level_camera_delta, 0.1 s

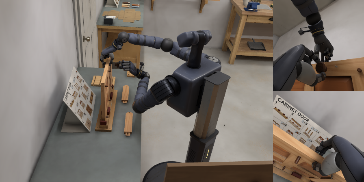R -157 908 1637, 0 100 0, -100 0 2, 18, tips 15 29 124, 24 62 125, 6 61 125, -10 43 56, -22 41 51. L -81 935 1679, -100 -2 1, -1 91 42, 16, tips 16 -25 124, 15 -67 125, 7 -45 63, -10 -43 56, -22 -42 51. Base. Camera 1268, 3 56 82, 100 -5 0

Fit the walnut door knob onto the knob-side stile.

R500500500500500500486t501511497i498495498m500493497r500499500l500500500 L495488526509502498485t501488497i502511497m500500500r500500500l501501501 B500500500
